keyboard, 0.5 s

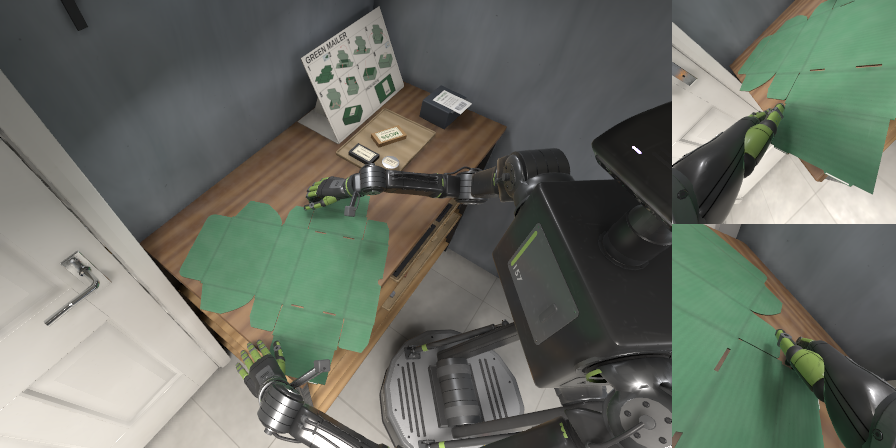R -27 916 705, -12 99 9, -91 -14 39, 0, tips 64 96 80, 23 80 105, 4 84 111, -13 79 106, -31 69 92. L -130 920 207, 8 100 -1, 61 -6 -79, 29, tips 56 -104 74, 25 -142 99, 4 -153 102, -17 -145 97, -40 -123 85. Base. Camera 1770, 0 82 58, 100 0 0

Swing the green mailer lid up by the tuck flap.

R> d45 f4 s15 middle 1 0 0 L> d5 f2 w3 index 1 0 -2
